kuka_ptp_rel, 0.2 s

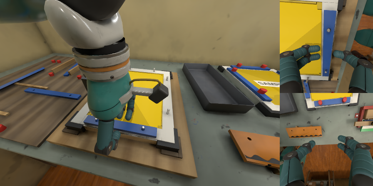R joints 87 108 -82 120 -76 79 -61, 334 -428 203, 0 0 -100, 1 -100 0, 60, tips 0 -39 145, 12 38 146, -12 38 146. L joints 67 42 -72 127 67 -93 96, 292 82 41, 0 1 -100, -100 0 0, 30, tips 0 25 129, 12 -22 130, -12 -22 130. Torso joints 483. Base. Head 12 41. Camera 190 17 246, 74 15 -66, 20 -98 0

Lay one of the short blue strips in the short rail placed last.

R: GRIP(59.9)
L: PTP_REL {A1 0.22, A2 0.19, A3 0.28, A4 0.22, A5 0.43, A6 -0.18, A7 0.04}
L: GRIP(33.7)
L: SET_thumb({thumb_x 0.0, thumb_y -1.8, thumb_z 1.0})
L: SET_middle({middle_x 0.0, middle_y -1.5, middle_z 0.2})
